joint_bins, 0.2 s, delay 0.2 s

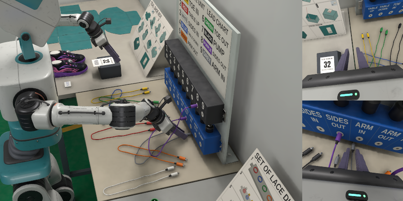R joints 95 25 -124 91 -136 46 -90, 641 -123 867, 66 6 -75, 9 -100 0, 21. L joints 57 83 -47 126 73 -78 42, 464 361 1021, 50 -1 -86, -2 -100 0, 27. Torso joints 381. Base. Camera 144 -1413 2047, 22 78 -58, 96 -28 -2

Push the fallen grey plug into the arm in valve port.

139 131 130 136 139 132 121 47 128 129 128 129 128 129 128 54 128 128 128 128
